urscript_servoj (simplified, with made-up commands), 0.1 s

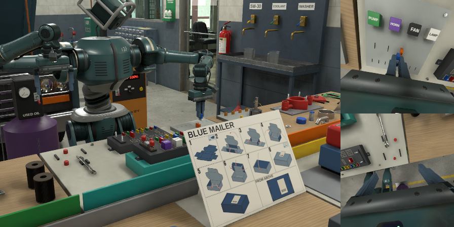R joints 109 77 -80 120 -71 112 -132, 336 -338 1125, 1 0 -100, -2 -100 0, 110. L joints 74 69 -79 116 83 -89 46, 399 308 931, 1 1 -100, -2 -100 -1, 8. Torso joints 403. Base. Camera 1672 -718 1431, -79 53 -29, 56 83 0
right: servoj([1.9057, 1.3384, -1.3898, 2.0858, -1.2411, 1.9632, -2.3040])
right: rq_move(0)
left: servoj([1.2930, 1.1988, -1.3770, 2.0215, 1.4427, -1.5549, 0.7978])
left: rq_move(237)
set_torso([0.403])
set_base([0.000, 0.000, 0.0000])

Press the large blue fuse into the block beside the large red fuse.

left: servoj([1.3046, 1.0772, -1.3640, 2.0735, 1.4405, -1.6070, 0.9636])
left: rq_move(255)
